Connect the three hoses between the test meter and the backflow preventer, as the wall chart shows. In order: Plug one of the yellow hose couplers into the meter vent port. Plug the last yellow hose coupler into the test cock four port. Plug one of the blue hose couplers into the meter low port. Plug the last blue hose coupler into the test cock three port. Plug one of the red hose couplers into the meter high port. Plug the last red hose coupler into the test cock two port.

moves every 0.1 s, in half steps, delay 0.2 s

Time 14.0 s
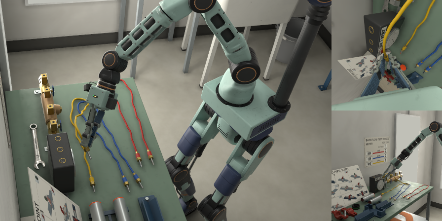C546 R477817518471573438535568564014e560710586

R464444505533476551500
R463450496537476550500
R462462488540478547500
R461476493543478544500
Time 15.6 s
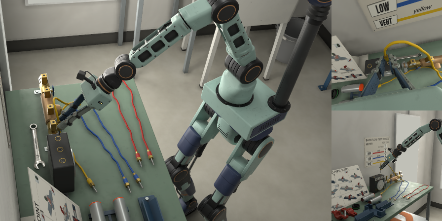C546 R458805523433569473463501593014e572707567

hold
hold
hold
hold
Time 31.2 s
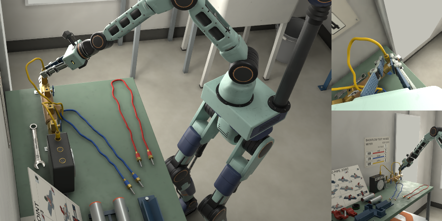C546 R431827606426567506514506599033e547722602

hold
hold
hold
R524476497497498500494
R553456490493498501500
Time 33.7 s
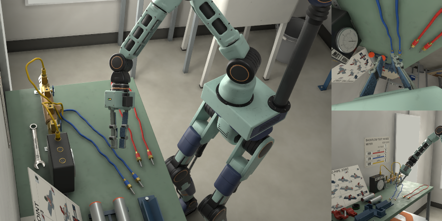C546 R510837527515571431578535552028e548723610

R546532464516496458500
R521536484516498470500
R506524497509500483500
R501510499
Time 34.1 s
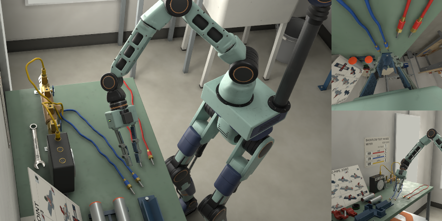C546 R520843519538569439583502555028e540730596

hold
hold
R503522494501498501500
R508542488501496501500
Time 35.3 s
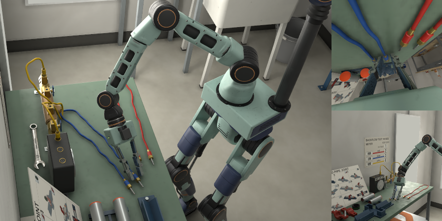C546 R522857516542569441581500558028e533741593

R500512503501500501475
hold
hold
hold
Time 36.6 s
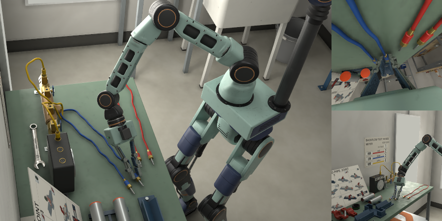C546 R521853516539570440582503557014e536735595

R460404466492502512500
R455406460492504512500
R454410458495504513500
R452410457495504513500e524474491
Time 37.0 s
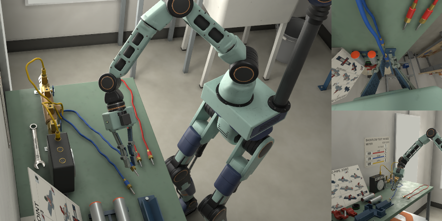C546 R514832511531570436582514556014e545723594

R454412455494502514500
R452414457494504517500
R448414452495504521500
R444418451495506524500
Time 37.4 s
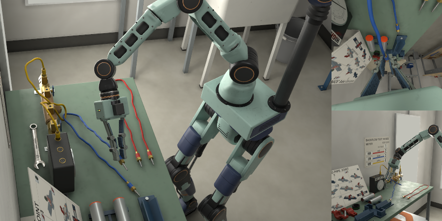C546 R504813502523571433581524553014e550718591

R440422449496506531500
R437428449500508535500
R433432447502508541500
R432438449508510547500
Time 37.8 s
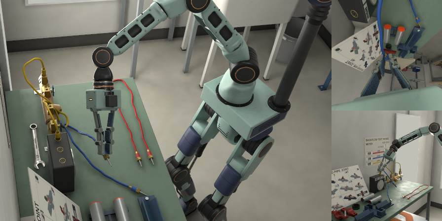C546 R491795491506572431577542549014e555714585

R431452460515512554500
R437466476523512558500
R446486498531510555500
R455504519540510550500
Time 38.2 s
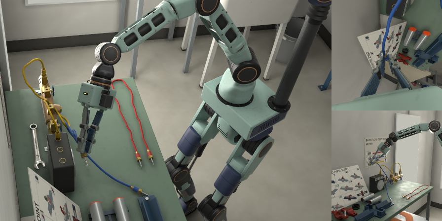C546 R477783481475574437561562549014e563710575

R467522538547512546500
R475534553555512539500
R479538560558510531500
R479540563561510523500
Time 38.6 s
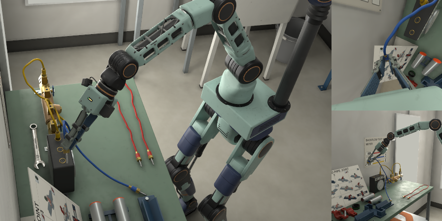C546 R468785486445575463542564565014e574708561

R480544567564512514500e511538423
R482544563565512509500e493548428
R483546559562512500500
R486548550554512494500
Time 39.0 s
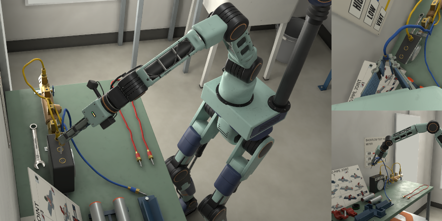C546 R464793499433574500540536584014e577714545

R493552531539508492500
R498552515522504494500
R500532506509502498500
hold
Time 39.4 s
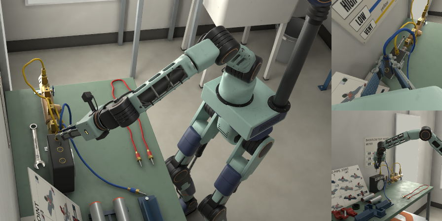C546 R461804507437572530547504588014e571726535

R501500501
hold
R500502500501500499500
R500502500
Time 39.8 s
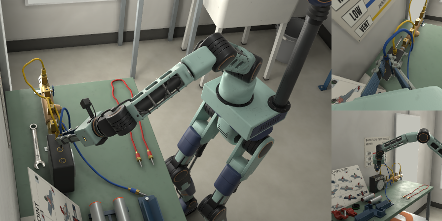C546 R461806508438572531547502588014e571727534

R500512503501500499500
R497520506502500496500
R494522505
R493516504
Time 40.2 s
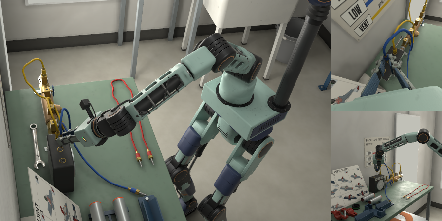C546 R461808508439572532547501588014e570728534

R496514501
R501520501
R501514501
hold
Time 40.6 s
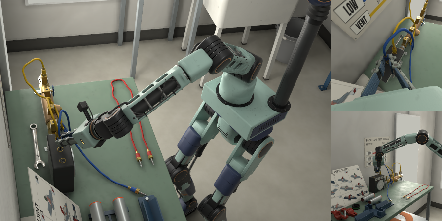C546 R460812508439573532547500588014e569730533

hold
R503518500
R503536500
R503550500
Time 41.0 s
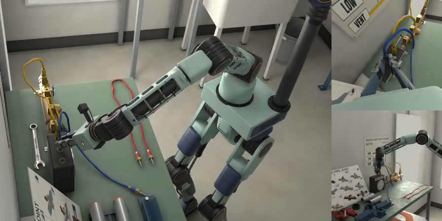C546 R460813508439572532547501588014e569730533

R503556500
R501570501
R501570501
R503566500
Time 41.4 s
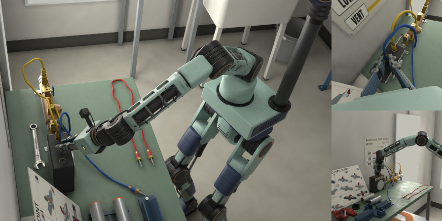C546 R460818508436570532547501588014e569733530

hold
hold
hold
hold
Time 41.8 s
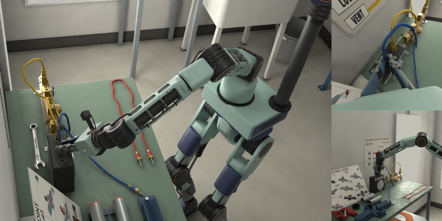C546 R460819508436569533547502588014e569734529

R501530501
R501500501
R501494501
hold
hold
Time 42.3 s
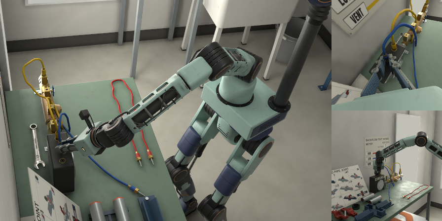C546 R460819508439572532547500588014e569732531

R501498501500500500520
R501500501
R500502500
hold
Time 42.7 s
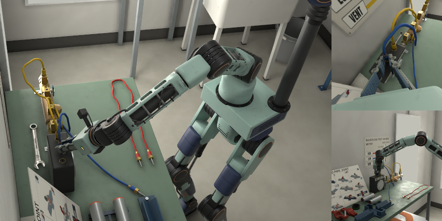C546 R460818509439573532547500588020e569732531

R500502497501500499500
R501500499
R500500500
hold
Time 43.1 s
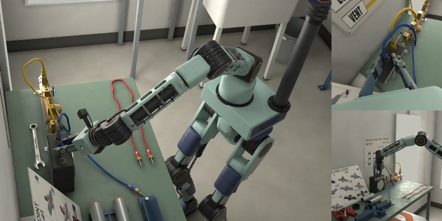C546 R460819508440573532547500588034e568733531

hold
hold
R520478490497500503500
R539452478493498504500
R544424471481494506500
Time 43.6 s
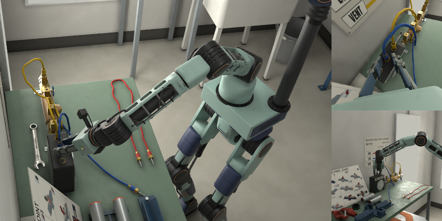C546 R461818508440573533547500588034e570731531

R532410473470490506500
R518400478457486504500
R508398479450484499500
R509398478445484496500
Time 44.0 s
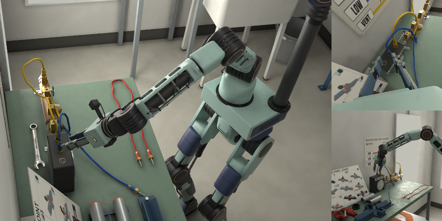C546 R469801502435574516541517589034e580715542

R518404473445484493500
R539418462445482488500
R556442457447482481500
R572488464454482474500
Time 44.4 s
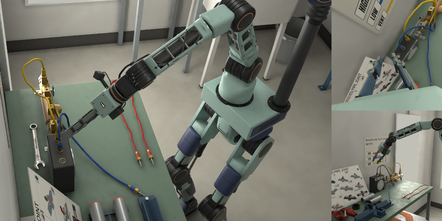C546 R472780497437575478532551580034e584702564

R580536475463482466500
R573572491468482459500
R561588504474482456500
R549596515478482455500
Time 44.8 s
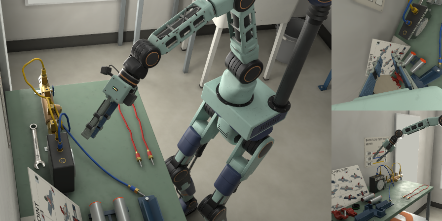C546 R488780490457574447535567565034e582700578

R546598520481482452500
R541598525488484451500e407548528
R543600526495484450500
R543598523501482450500
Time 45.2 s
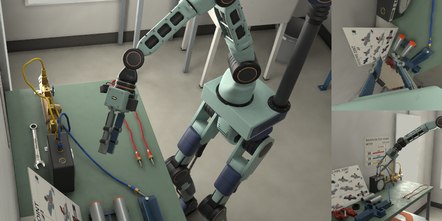C546 R499801494489574433549562561034e565707585

R544600525506482451500
R543598526513482452500
R543596526518482454500
R539590524522484459500
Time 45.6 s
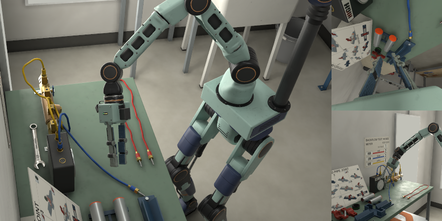C546 R508822499525572435561541568034e547722583

R533582521524486464500
R521566514524486473500
R508548506521488481500
R503526500513494491500
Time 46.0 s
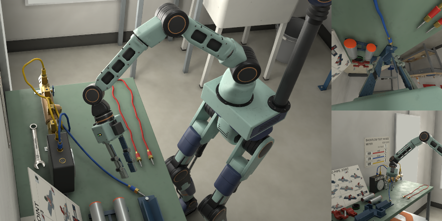C546 R516840504553570451560510580034e535739574

R501508499
R501500501
hold
R500504500
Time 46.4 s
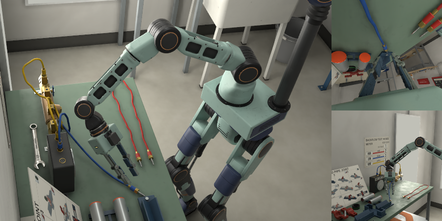C546 R516845504559569459557500582034e534744570

R504522496
R510542493500498500500
R512550492
R507548493501498501500
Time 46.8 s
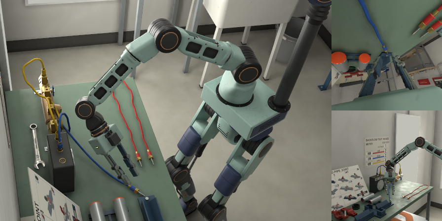C546 R517848504559569459557500582034e533746570

R504540496
R501528499
R500514500
R500514500500500500490
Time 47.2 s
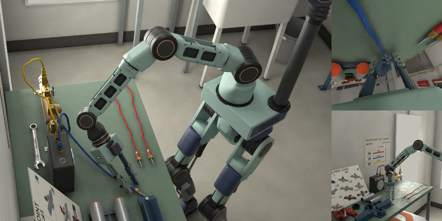C546 R518857503560570460555500583034e531751568

R500514500500500500490
R501514501501500501490
R500514500503500503468
hold
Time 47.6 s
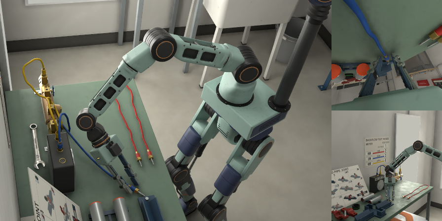C546 R519857503560569460555500583027e531752568

hold
hold
hold
hold
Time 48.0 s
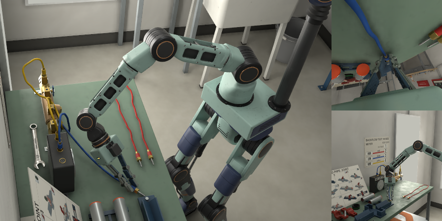C546 R518857503560569460555500583015e531752568

hold
hold
hold
R494476517497502503500
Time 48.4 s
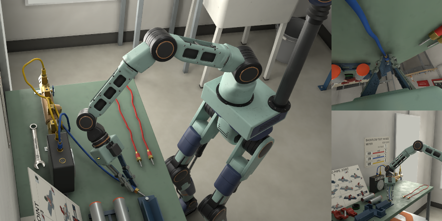C546 R518857503560569460555500583014e531752568

R486440535493502507500
R471418554482502516500
R455426566476504527500
R439442572473506536500
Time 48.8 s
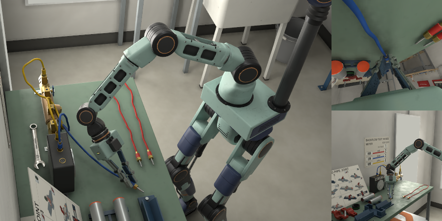C546 R516849507556570456556506583014e534741576

R431454576473506541500e530446595
R426458579475506547500e533454595
R424462580479506549500
R424464577485504552500
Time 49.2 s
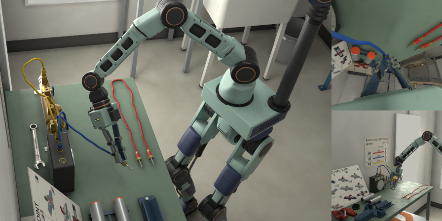C546 R503837523534573440553538576014e541728596

R423464576490506555500
R420462573498506554500
R416458571505506555500
R415458567510506556500
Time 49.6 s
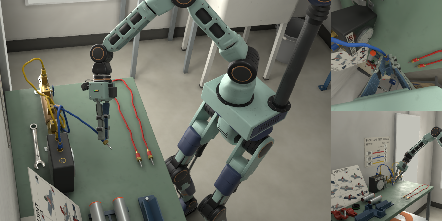C546 R487829540502574432535563569014e550721610

R416458566516506553500
R415458567525506551500
R416460568532506547500
R419462571536506543500
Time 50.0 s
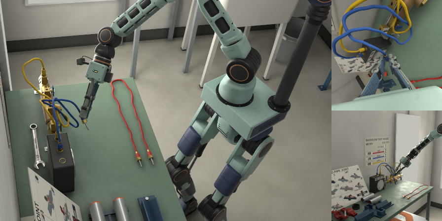C546 R469820555469574440511565575014e558715614

R422466574541506539500
R426470582547506533500
R431476585548506529500
R435484581548506523500
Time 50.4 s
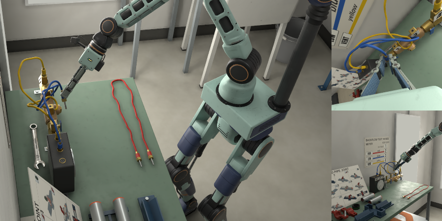C546 R451812571445575463497542591014e561711608

R446496571547506516500
R467518544536506510500
R486536518524504505500
R498532504
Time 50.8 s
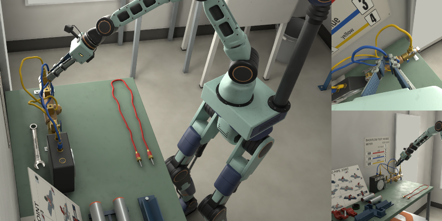C546 R438810587432573491496509600014e558711595

R500512500
hold
hold
hold
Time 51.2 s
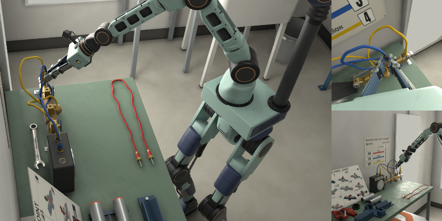C546 R438814589431572497497501600014e556713591

R500502500
hold
R500504500
hold
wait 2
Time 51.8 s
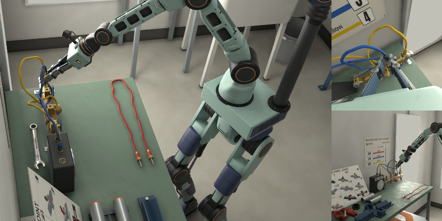C546 R438815589431573497497502600014e556713591

R500510497504500502500
R499520496507500502500
R494520497
R493516498
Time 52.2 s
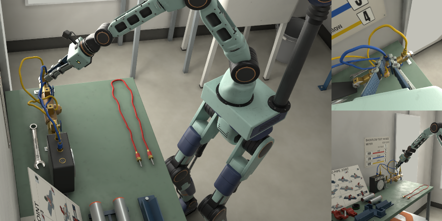C546 R438816588431572498497500600014e555713589

R496516501
R500520500
R501516501
hold
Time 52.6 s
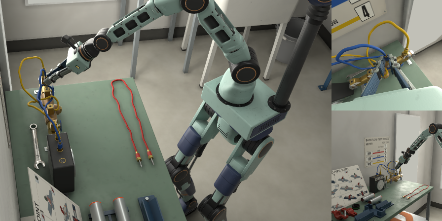C546 R437820588431572499497499600014e553715589

hold
R500520500
R500536500
R500550503
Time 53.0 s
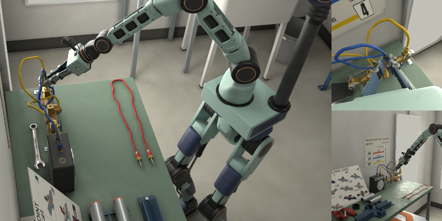C546 R437821588430572499497499600014e552716590

R500558503
R501574501
R501580501
R503574503
